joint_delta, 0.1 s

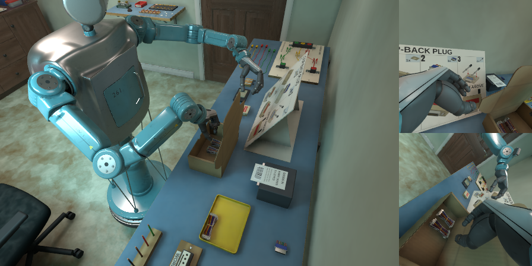R joints 60 17 -43 95 59 -82 -36, 534 -28 141, 26 -4 -97, 11 99 -1, 14, tips 15 27 124, 16 67 125, 6 44 72. L joints 64 54 -53 89 94 -43 36, 602 207 199, 0 -77 -64, -100 0 0, 26, tips 15 -26 125, 21 -67 125, 4 -67 125. Torso joints 297. Base. Camera 776 -613 783, -32 63 -71, 92 39 -6

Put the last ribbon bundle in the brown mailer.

R533536533594460417656501t500500500i500500500m500500501 L501500500500500500501499t500500500i500500500m500500500 B500500500
